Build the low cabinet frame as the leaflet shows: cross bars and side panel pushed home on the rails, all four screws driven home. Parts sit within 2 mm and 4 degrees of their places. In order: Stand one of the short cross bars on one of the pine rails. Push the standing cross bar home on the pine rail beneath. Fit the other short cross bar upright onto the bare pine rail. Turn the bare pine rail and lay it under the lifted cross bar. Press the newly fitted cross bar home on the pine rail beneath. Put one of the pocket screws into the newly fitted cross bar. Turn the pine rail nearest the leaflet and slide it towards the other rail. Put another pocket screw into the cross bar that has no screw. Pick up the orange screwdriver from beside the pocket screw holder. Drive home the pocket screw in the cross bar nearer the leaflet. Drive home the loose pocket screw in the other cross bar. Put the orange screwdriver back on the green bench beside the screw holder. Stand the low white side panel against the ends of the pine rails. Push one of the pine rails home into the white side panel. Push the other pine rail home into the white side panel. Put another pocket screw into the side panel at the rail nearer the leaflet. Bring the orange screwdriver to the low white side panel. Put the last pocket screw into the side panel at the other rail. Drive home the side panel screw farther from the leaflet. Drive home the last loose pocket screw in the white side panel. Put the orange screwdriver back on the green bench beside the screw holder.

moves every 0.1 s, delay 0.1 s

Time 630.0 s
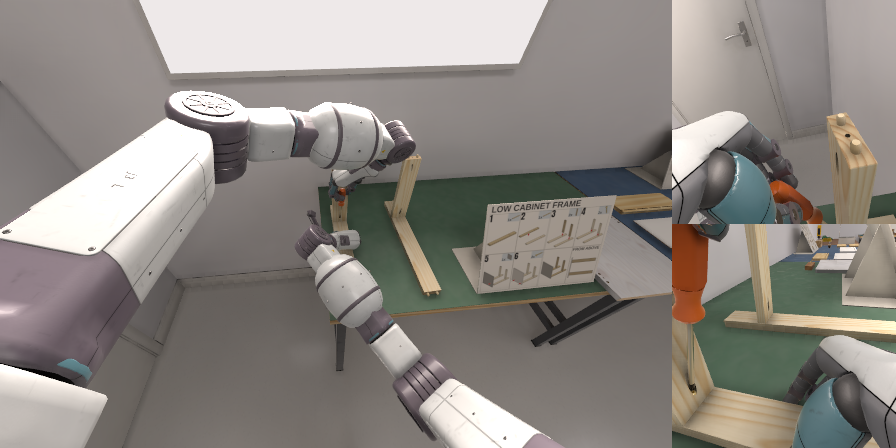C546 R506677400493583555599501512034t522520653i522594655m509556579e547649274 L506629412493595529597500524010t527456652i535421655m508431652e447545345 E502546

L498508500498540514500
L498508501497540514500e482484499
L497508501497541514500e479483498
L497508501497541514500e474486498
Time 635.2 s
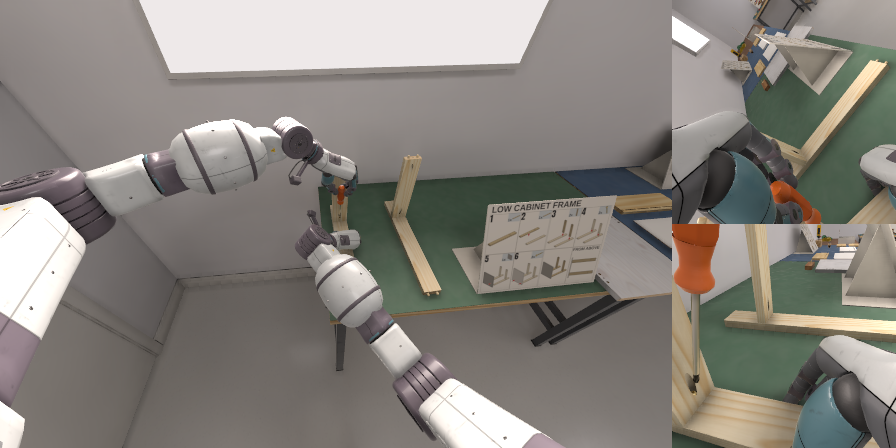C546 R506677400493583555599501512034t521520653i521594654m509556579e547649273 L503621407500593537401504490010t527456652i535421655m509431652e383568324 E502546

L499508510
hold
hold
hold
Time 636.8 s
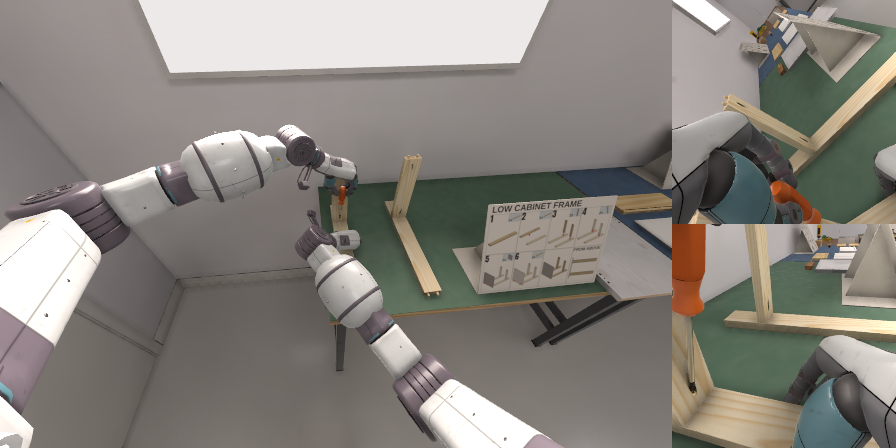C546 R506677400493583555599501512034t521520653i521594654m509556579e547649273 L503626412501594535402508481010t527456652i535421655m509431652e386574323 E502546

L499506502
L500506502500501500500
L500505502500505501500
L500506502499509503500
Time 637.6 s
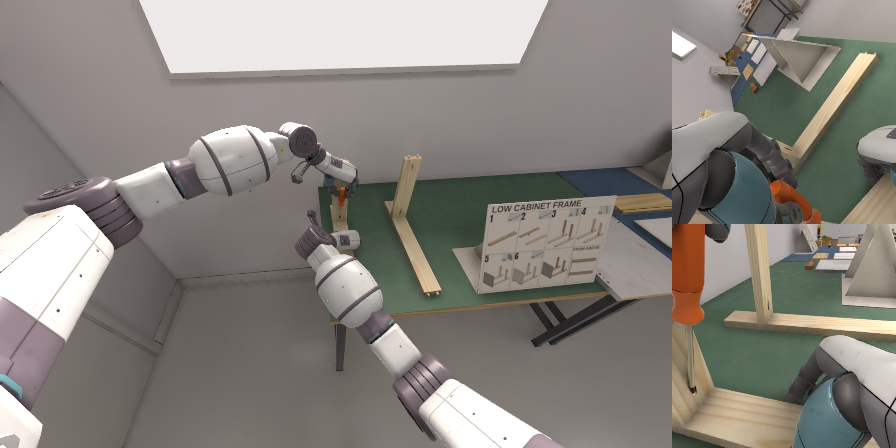C546 R506677400493583555599501512034t521520653i521594654m509556579e547649274 L503629414502594534400499507010t527456652i535421655m509431652e391574327 E502546

L502505503497538514500
L503505503498538514500
L503505503498538514500
L502505503498538515500
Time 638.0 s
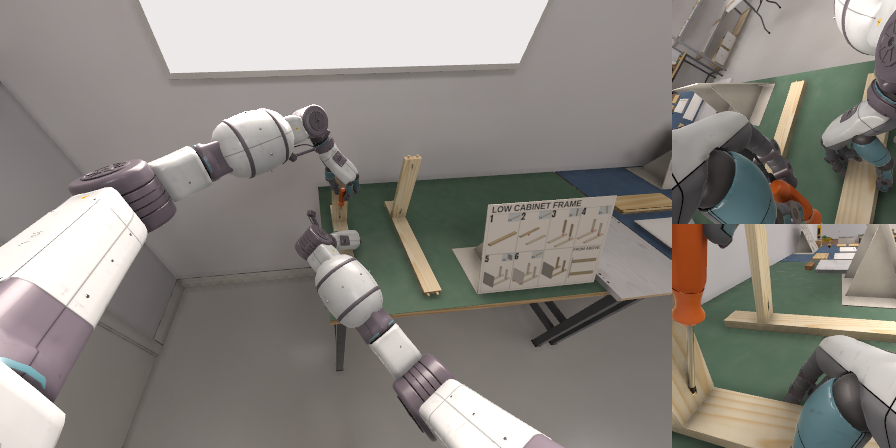C546 R506677400493583555599501512034t521520653i521594654m509556579e547649273 L504628414502595531418484555009t529456651i534420655m509432651e405570334 E502546

L503506502497539516500
L503506502498539516500
L503506501498538515500t493477491
L502506501498538515500
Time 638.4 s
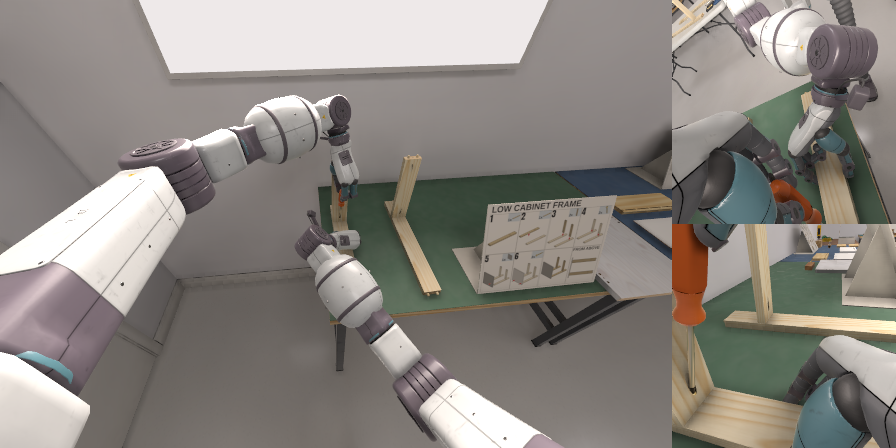C546 R506677400493583555599501512034t521520653i521594654m509556579e547649273 L505628414500596529461474588009t529456651i534420655m509432651e425563341 E502546

L502507501498539515500
L502507501498537514500
L501506501499524510500
hold
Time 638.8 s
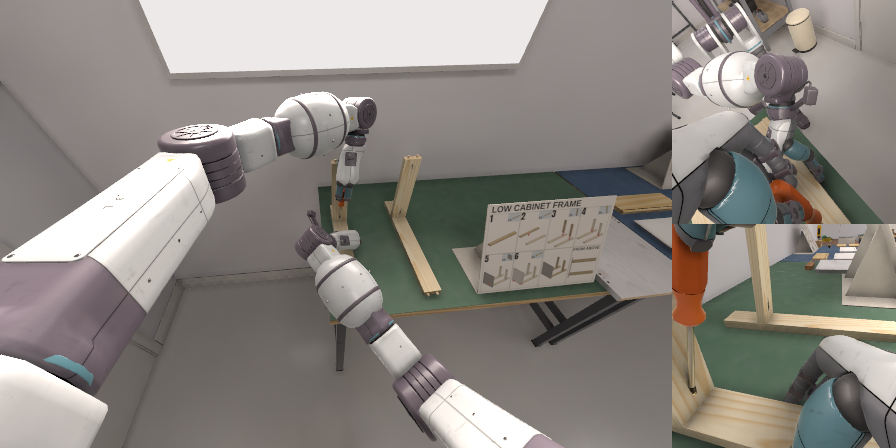C546 R506677400493583555599501512034t521520653i521594654m509556579e546649274 L506629413497596527513474596009t529456651i534420655m509432651e441557344 E502546

hold
L498506502
hold
L499505502500494498500t492477491i497518494m500506498
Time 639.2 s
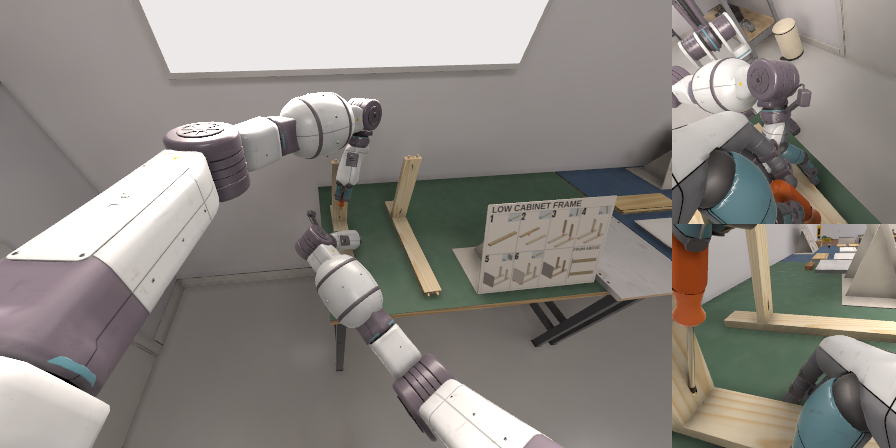C546 R506677400493583555599501512034t521520653i521594654m509556579e547649273 L506629413496596527516474595009t529456651i534420655m509432651e444557344 E502546

L499503502501482494500
L497501502501473490500
L496500502501471489500
L496499501500477491500t497488496i498509498m500504498
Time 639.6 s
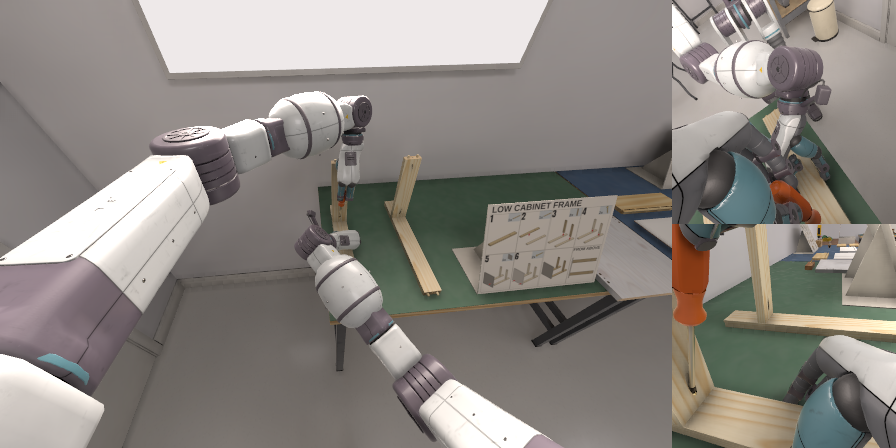C546 R506677400493583555599501512034t521520653i521594654m509556579e547649273 L506628413497596528489472595010t526456652i535421655m509431652e438558343 E502546

L499500500500488495500t502500500i499500500m500501500
L500500500t502500500i499499500
Lt501500500i499499500m500500499
Lt500500499i500499499m500499499
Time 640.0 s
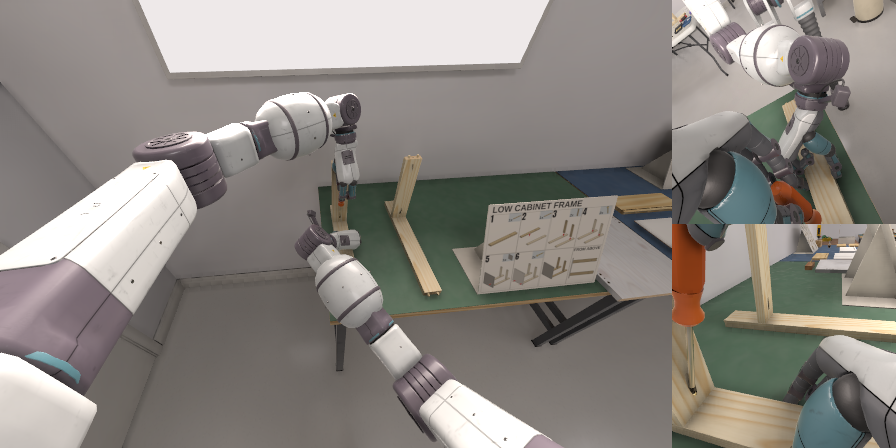C546 R506677400493583555599501512034t521520653i521594654m509556579e547649273 L505628413498596528473473592014t527458652i535419656m508430653e431560342 E502546

Lt500500499
Lt500503499i500496499m500496500
Lt500504500m500495500
Li499497500
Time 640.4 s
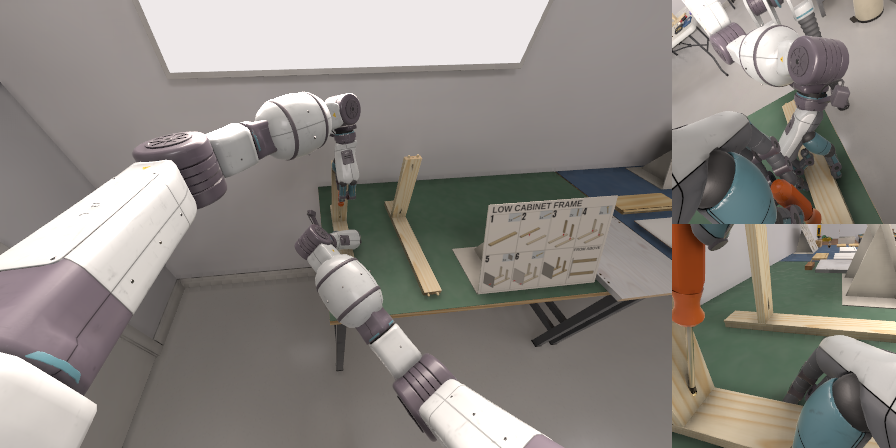C546 R506677400493583555599501512034t521520653i521594654m509556579e547649273 L505628413498596528473473592018t527460651i535416655m508428652e431560342 E502546

Lt500501500
L500501499501500500500t500499500i499500500m500501500
L499501497502500501500t498500501i500503500m500497501
L498501496503500502500t497501501i500504500m500496501
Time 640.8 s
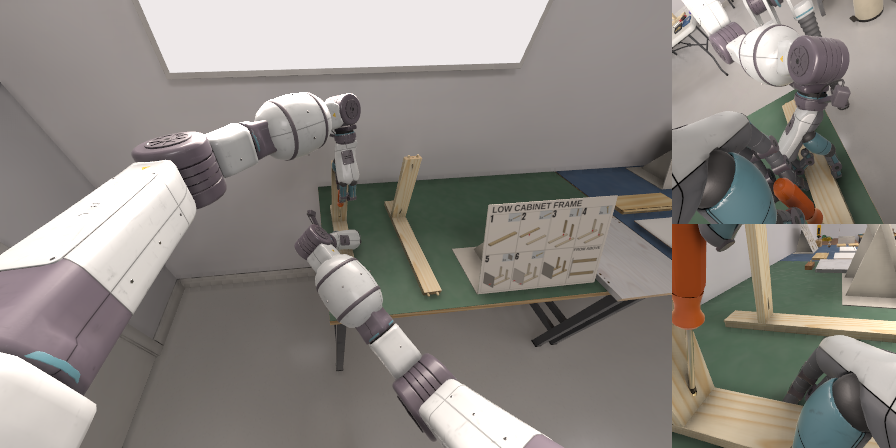C546 R506677400493583555599501512034t521520653i521594654m509556579e547649273 L505628413498596529473472592022t527461652i534414655m508425652e431560342 E502546

L497500496504499502500t496502501i500504500m501495502
Rt503529494 L498500496t496501501i499503500m501501502
L499500497501500501500t497498501i499505500
Li499506500m500504501
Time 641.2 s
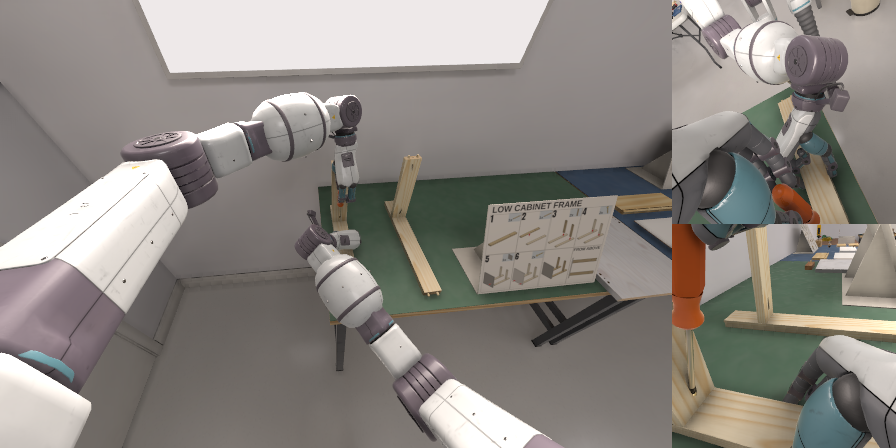C546 R506677400493583555599501512034t521520653i521594654m509556579e547649273 L504628412496594533473467590023t523463653i534418655m509421654e427560342 E502546

L501501500500500500500t499496500i500506500m500506500
Lt499500500i500501500m500506500
Lt500498499i500503499m500501499
Lt501487496i499508497m499504497
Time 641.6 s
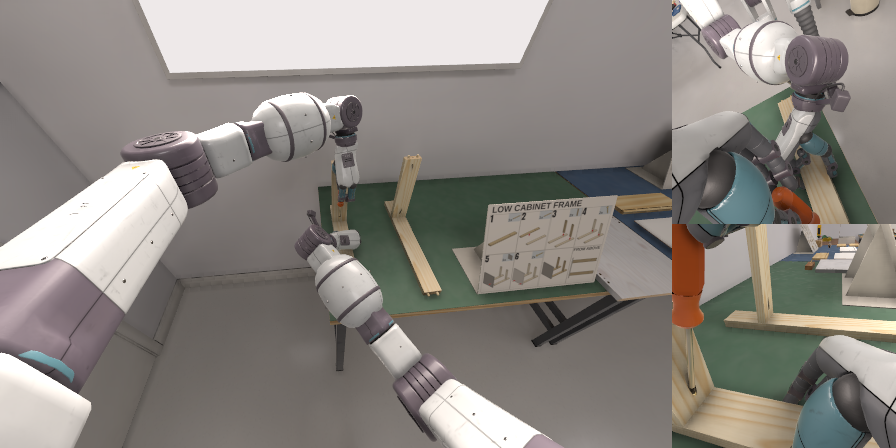C546 R506677400493583555599501512034t521520653i521594654m509556579e547649273 L504628412496594533473467590018t521463654i534422655m509427655e427560342 E502546

Lt502477493i498512496m499508495
Lt502477493i498512496m499509496
Li498513496
Lt503479493
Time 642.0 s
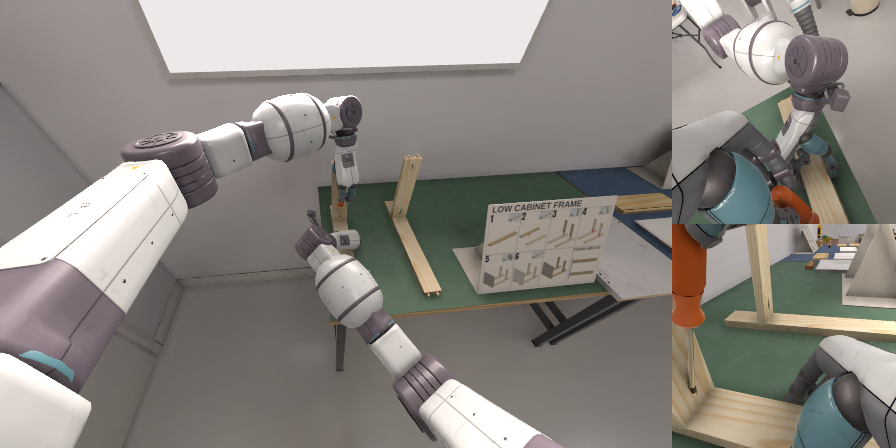C546 R506677400493583555599501512034t521520653i521594654m509556579e547649273 L504628412496594533473467590013t521459653i534423655m509429653e427560341 E502546

Lt503478493i497514496
Lt503477492i497515495m500507497
L500500501500501500500t504473490i496517494m500509496
L501502502500504501500t504472490i497518494
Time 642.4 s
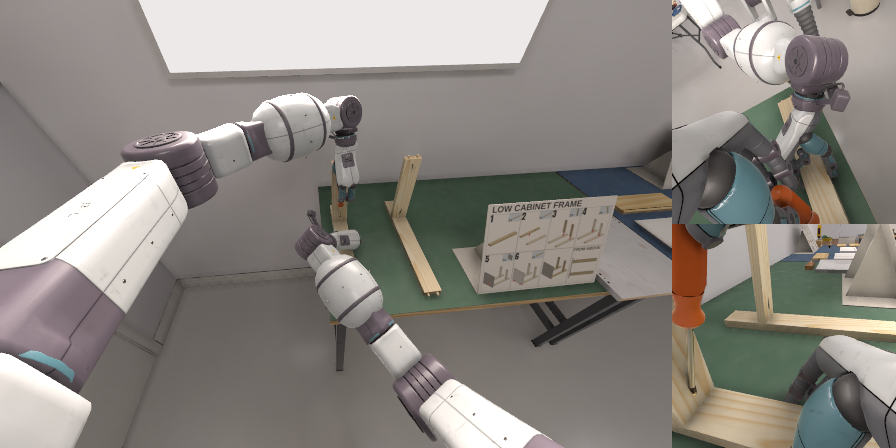C546 R506677400493583555599501512034t521520653i521594654m509556579e547649273 L504628412496594533473467591013t521459653i535422655m509429653e427560341 E502546

L503504502500509503500t504471489i496519494m499510496
L503506501499520508500
L502506501499531512500
L501506501499538514500
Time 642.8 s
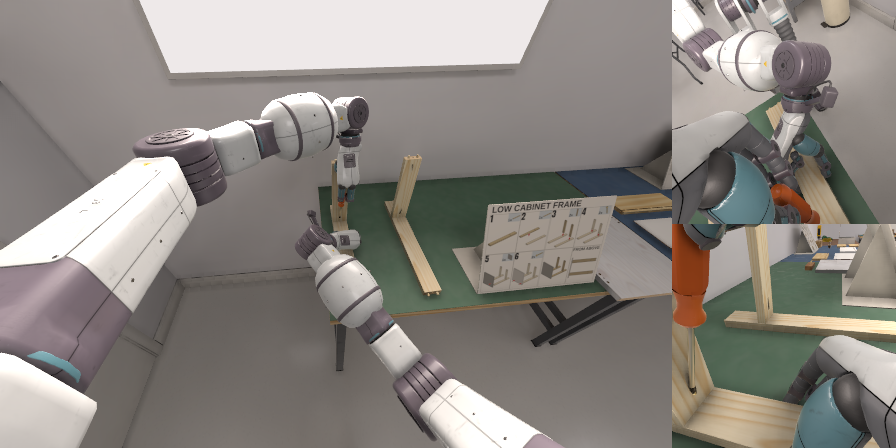C546 R506677400493583555599501512034t521520653i521594655m509556579e547649274 L505628412496594533492467594011t524458653i534422655m508430653e432559343 E502546

L500506501499539515500t499473490i497521493m500508497
L499506501498540515500
L499506501498540515500t494474490i497523492m501504498
L499506501498540515500
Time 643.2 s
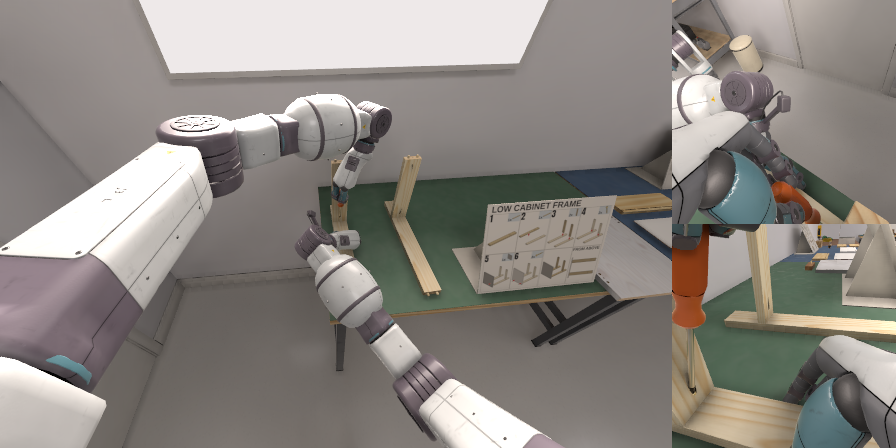C546 R506677400493583555599501512034t522520653i522594655m509556579e547649274 L505628412496594533547473584010t529457652i534420656m508433652e442554344 E502546

L500506501499540515500t493474490
L499506501498540515500
L499506501498540514500t491474490
L498506502498539514500
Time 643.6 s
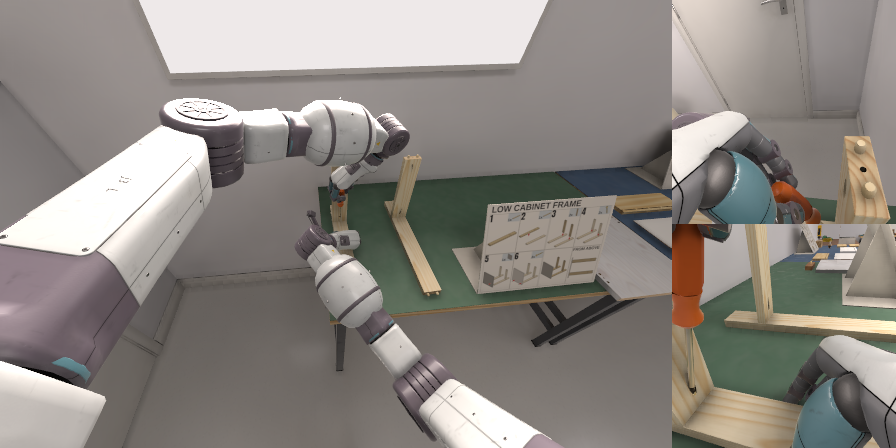C546 R506677400493583555599501512034t522520653i522594655m509556579e547649274 L505628412496594533588488547010t528457652i534421656m508432652e445548345 E502546

L498506502499540514500
L498506501498540514500
L498506501498540514500t490474490m500504499
L498506502498540514500e488475498
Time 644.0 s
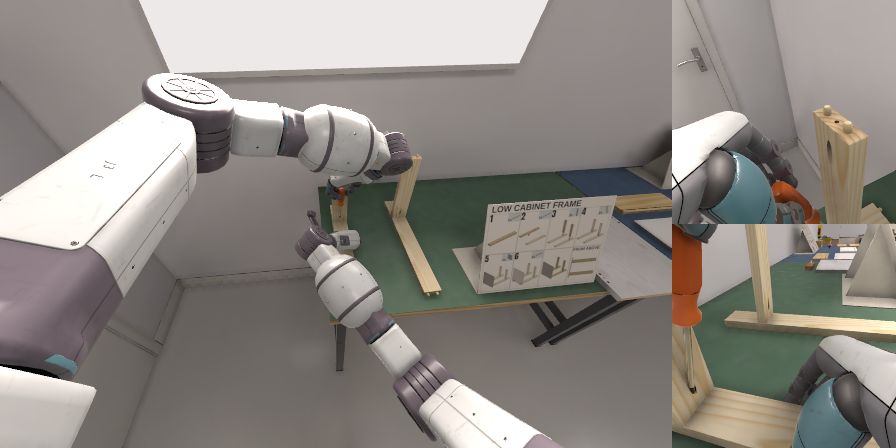C546 R506677400493583555599501512034t522520653i522594655m509556579e547649274 L505629411496594533600506495010t528457652i534421656m508432652e442541345 E502546

L498506502498540514500t489474490
L498506502498540514500e476487497
L498506501498540514500e470493497
L498506501498541514500t489474489e470488496
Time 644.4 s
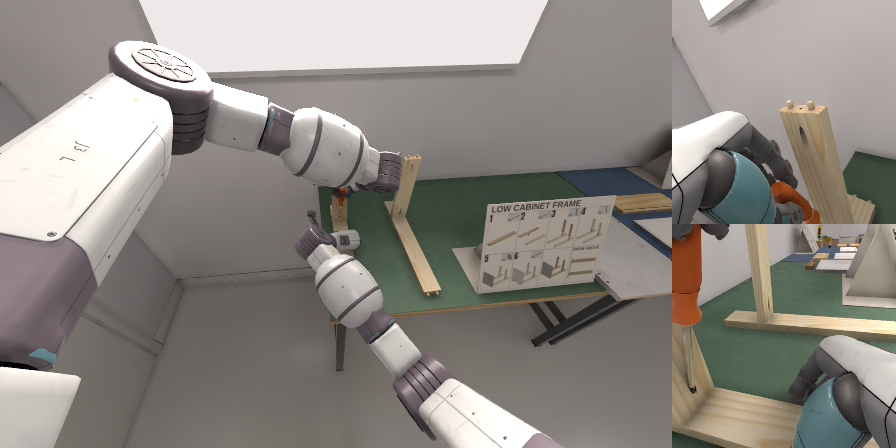C546 R505677400492583555599501512034t522520653i522594655m509556579e546649274 L504629412495594533580524445010t527457653i534421656m508432653e436532344 E502546

L498506502498541513500t499473489i497519493m500509495
L499506502498541513500
L498505502498540513500
L498505502497540514500
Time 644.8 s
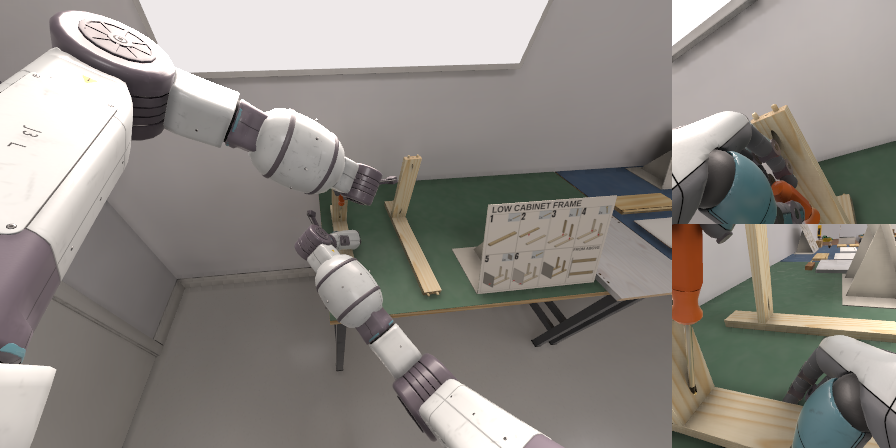C546 R506677400493583555599501512034t522520653i522594655m509556579e547649273 L504629412495594534534533412009t530456652i534420656m508433651e425525342 E502546

L498505502497540513500t493475490i497521493m500505497e462495490
L498505501497541513500e448516488
L497504501498538512500i497523493m500500501e444528487
L496503502499526508500e463521490
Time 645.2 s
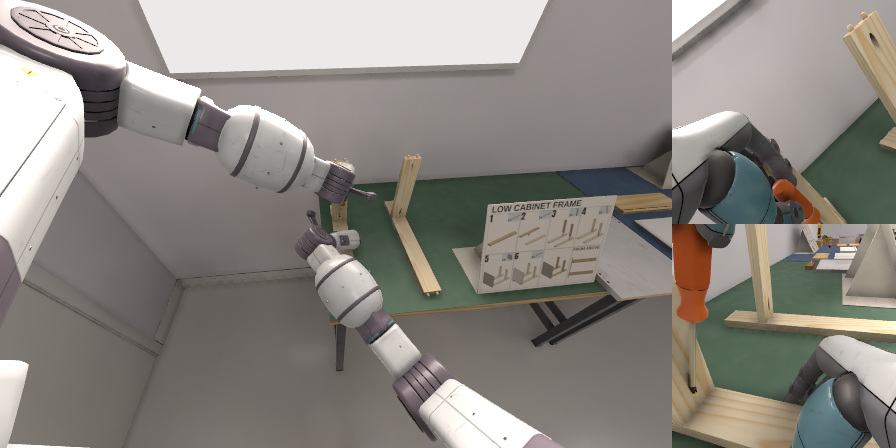C546 R505677400493583555599501512034t522520653i521594654m509556579e546649273 L504629412495594533478531408007t529455652i534419656m508438649e411522338 E502546

Le483511495
hold
Lt495475489m500499500
hold
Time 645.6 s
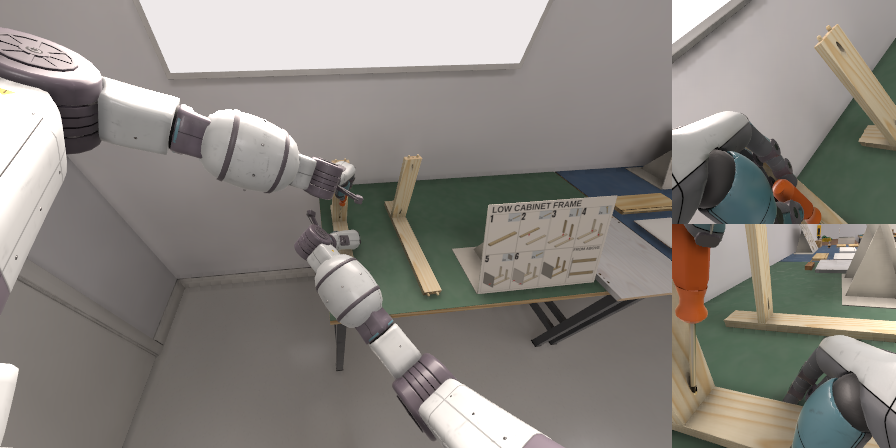C546 R505677400493583555599501512034t522520653i521594654m509556579e546649273 L504629412495594534463530412007t528455652i535419656m508438650e402527335 E502546

L498504499500494497500
L497504497501480492500
L498503495501473490500
L501501496501474491500
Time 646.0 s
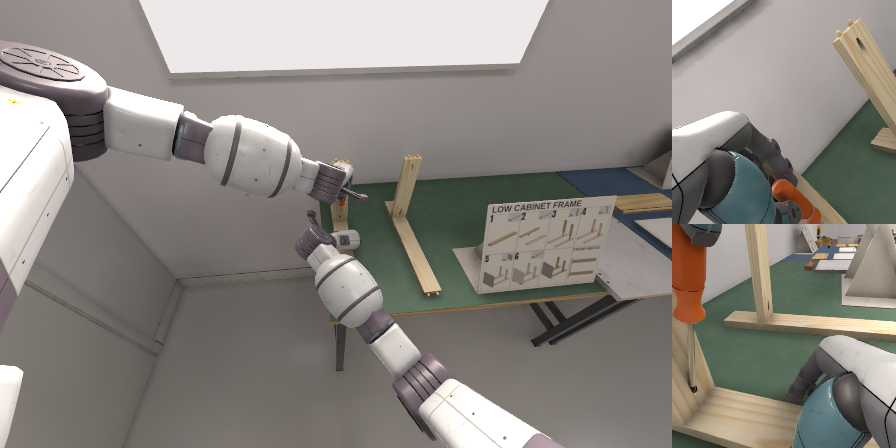C546 R506677400493583555599501512034t522520653i521594654m509556579e547649273 L503629412497594534481533408007t525454652i535419656m508436651e402530336 E502546

L502496497501480494500
L501491496500488497500t504477491
L499487492500489496500t506476491i495523492m500505499
L496485487501483492500t507479493i495522493m500504500e503500501
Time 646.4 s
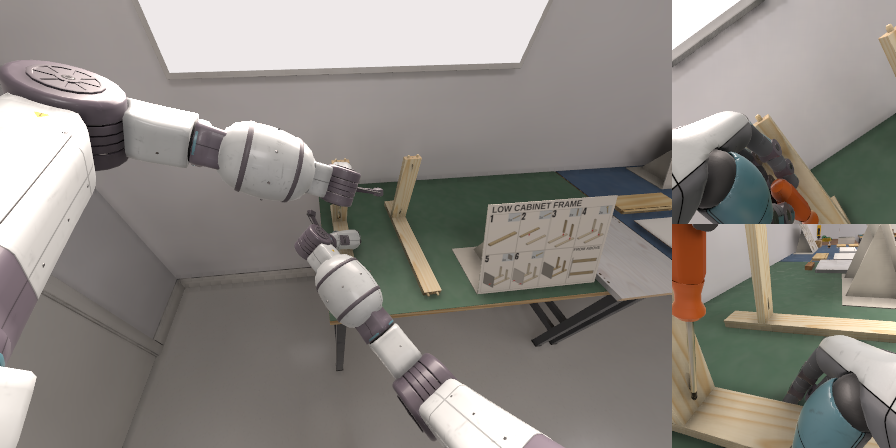C546 R506677400493583555599501512034t521520653i521594654m509556579e546649273 L503626410497594535506535406005t519453651i536420656m508435651e405535337 E502546

L494488483500470485500t507483495i495520494m501501501e507510503
L492492485500457479500t508480493i494522493m501501499
L491498489498449476500t508477491i494524492m500503498
L490501494497446475500t508475490i495525491e520531506
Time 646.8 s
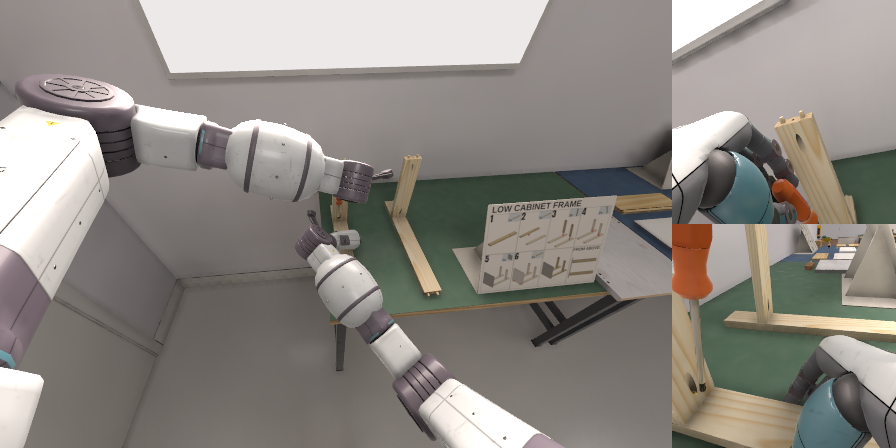C546 R506677400493583555599501512034t521520653i521594654m509556579e547649273 L501622405504594535554528421005t521453652i535419656m508436651e407539338 E502546

L490502498495445474500m500502499e521520506
L491502500494445474500t508475490e520506505
L491502501492446475500i494526490e518493505
L493501501490447476500e513488504
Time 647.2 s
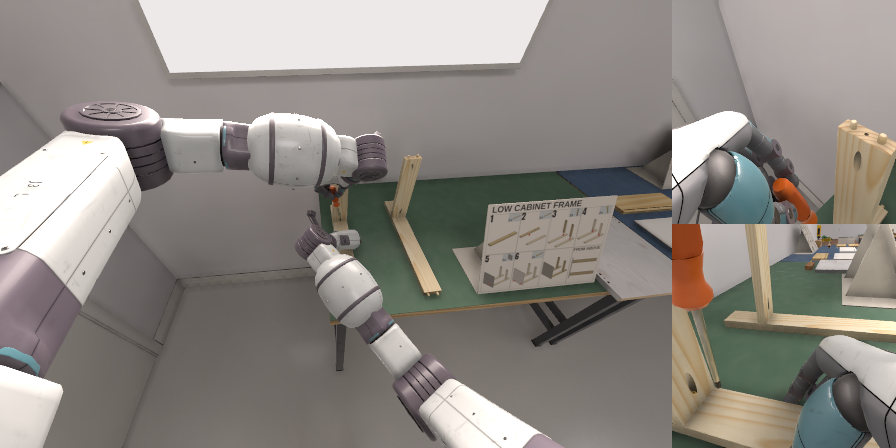C546 R506677400493583555599501512034t521520653i521594654m509556579e547649273 L497622403513593535598494481004t522453652i537419656m508437651e414548340 E502546

L494500501489447476500e506498502
L494500502488447476500t509475490e499513499
L495500503488447477500
L495500503487447478500t510475489i495527490m500500501
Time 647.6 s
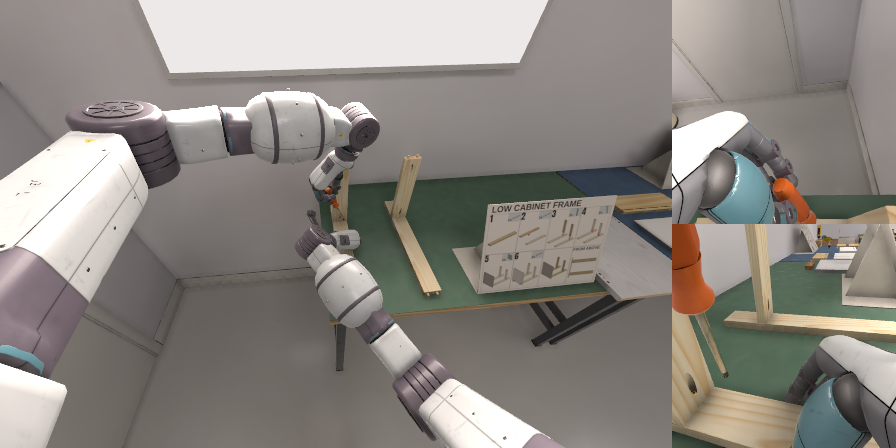C546 R506677400493583555599501512034t521520653i521594654m509556579e546649273 L495622404519592534578465552004t522453652i535419656m508437651e416547341 E502546

L497500503487447478500
L499499503487448479500
L501499503488448480500
L502499503489448481500
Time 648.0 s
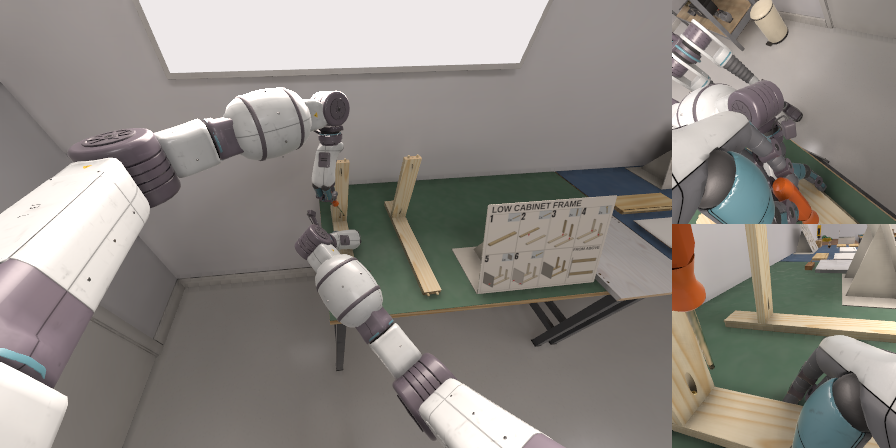C546 R506677400493583555599501512034t521520653i521594654m509556579e547649273 L495622405521592533512464593004t523453652i536419656m508437652e411557338 E502546

L503499503490447482500t510475490
L504498502490447483500e464528480
L506498501491447483500
L508498500493447484500
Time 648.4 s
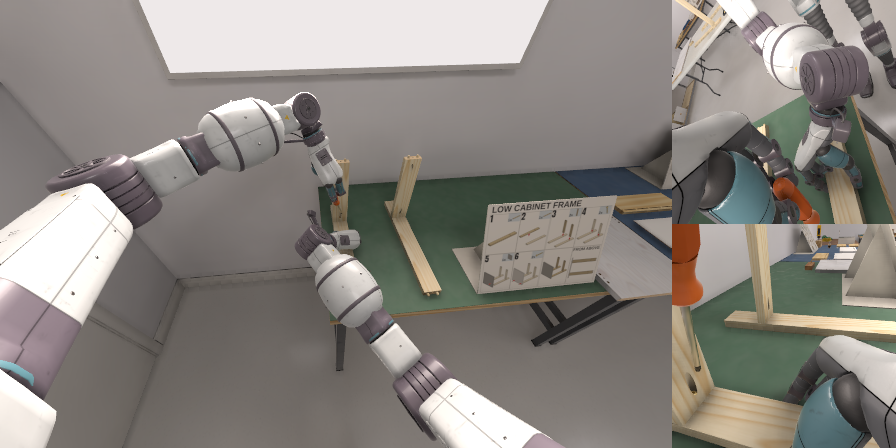C546 R506677400493583555599501512034t521520653i521594654m509556579e547649273 L497622406516593534439482578005t525453652i536418656m508438651e400567332 E502546

L509497501495449486500
L509498500497455488500t509475489i494529489m500499500
L509499499498460489500
L511501500499463492500
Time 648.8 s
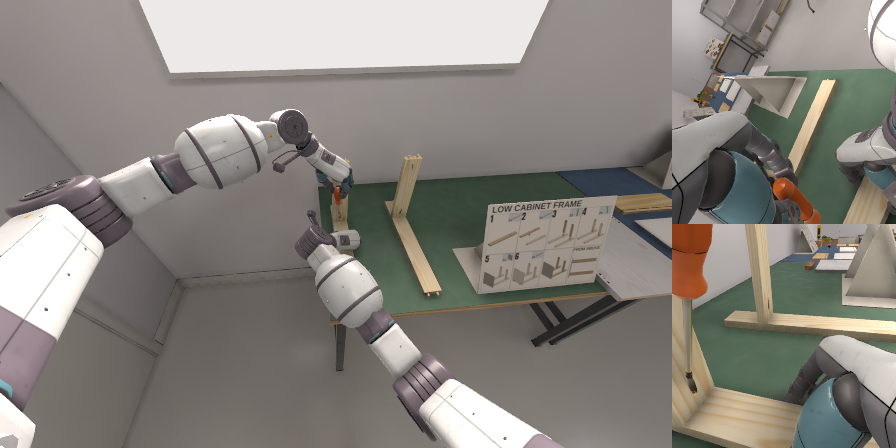C546 R506677400493583555599501512034t521520653i521594654m509556579e547649273 L500621406507593536403499523005t525453652i536419656m508438651e387572325 E502546

L513503503500465494500
L511506508501476496500
L505510511501489498500
L500509509
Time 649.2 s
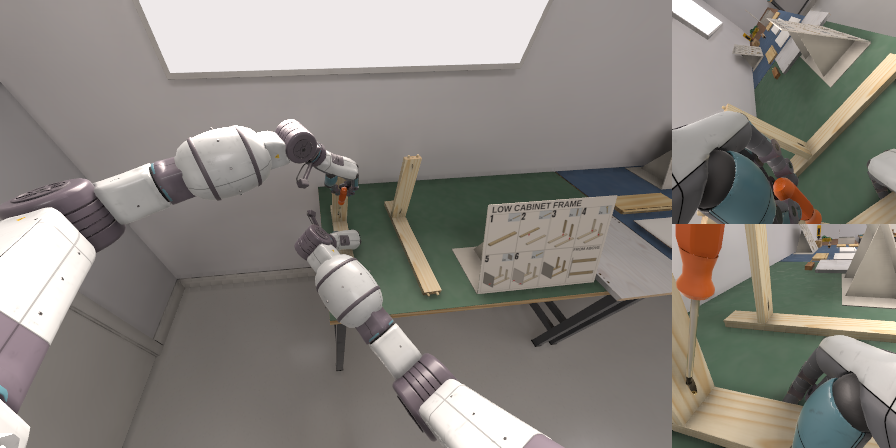C546 R506677400493583555599501512034t521520653i521594654m509556579e546649273 L503623408498593536402505483005t526453652i536418656m508437651e384572323 E502546

L499504505
L500500501
Lt508474489i494528490m500498501
hold
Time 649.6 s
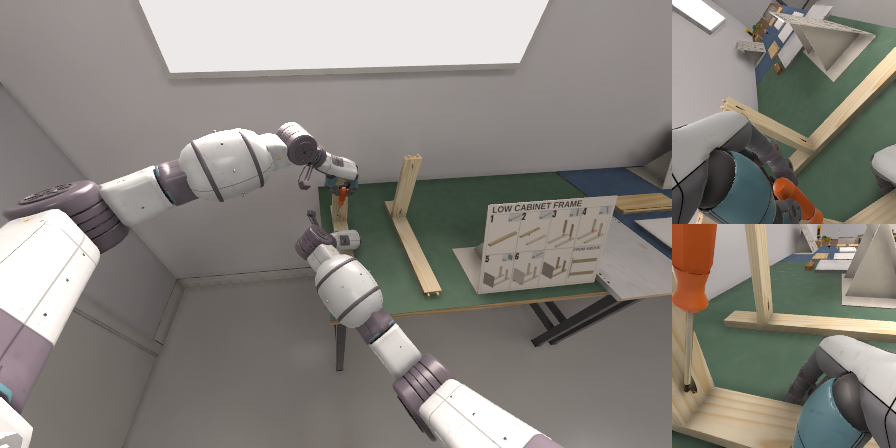C546 R506677400493583555599501512034t521520653i521594654m509556579e547649273 L503625410498593537402505482005t527454652i536418656m508437651e386574323 E502546

L499500499500500499500
L495500499499501496500
L493499499499501494500
L497501502
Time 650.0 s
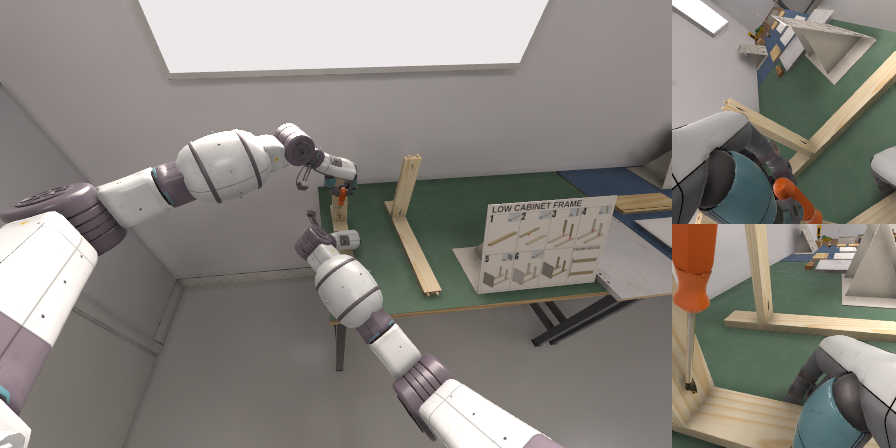C546 R506677400493583555599501512034t521520653i521594654m509556579e546649273 L502625410501593536402508483006t528454652i534418657m508436652e384574323 E502546

L503503504
L505505506
L502504505500500500500
L499503503
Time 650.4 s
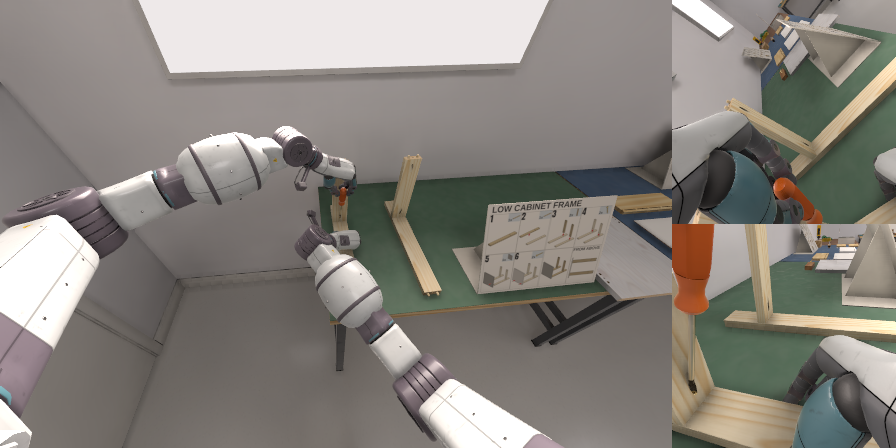C546 R506677400493583555599501512034t521520653i521594654m509556579e546649273 L503626412504593536402511483006t529454652i534418657m508436652e384576322 E502546

hold
Lt505475489i496529489
hold
hold
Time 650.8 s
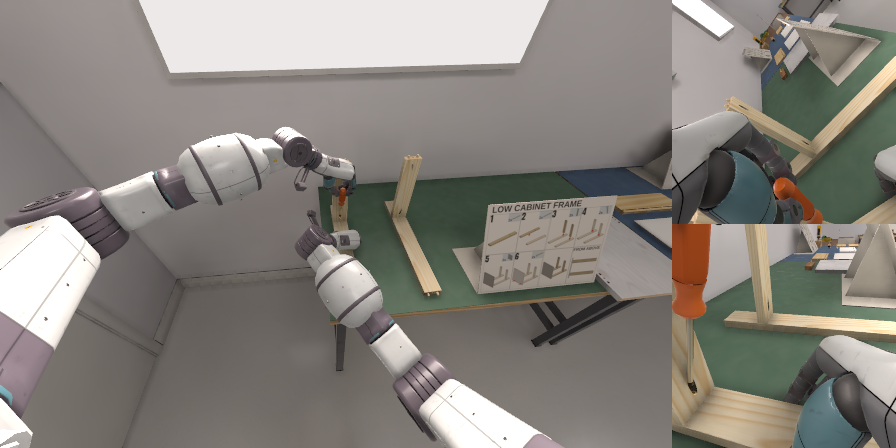C546 R506677400493583555599501512034t521520653i521594654m509556579e547649273 L503626412504593536402511483006t529454652i534418657m508436652e385576322 E502546

L500500500499500500500
L500500501
L500501502499500499500
L500504502
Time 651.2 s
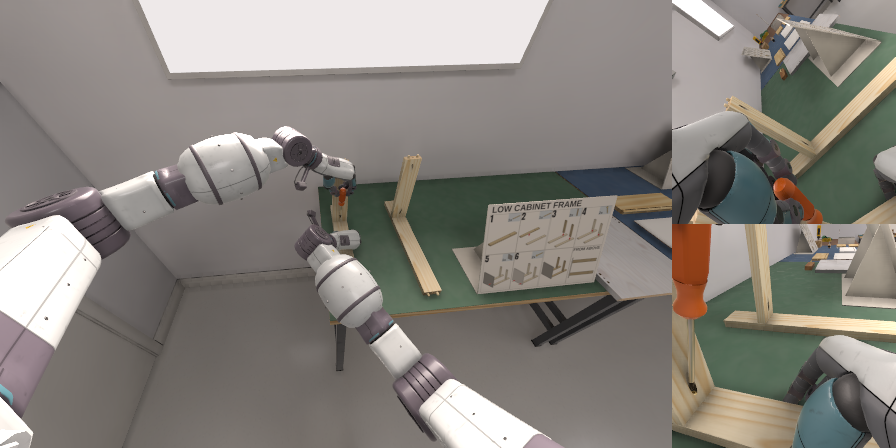C546 R506677400493583555599501512034t521520653i521594654m509556579e547649273 L503627412504594535402511483007t529454652i534418657m508436652e385576322 E502546

L499506502
L500506502t504474489i496530489m500498501
L500505502500504501500
L500506502500508503500
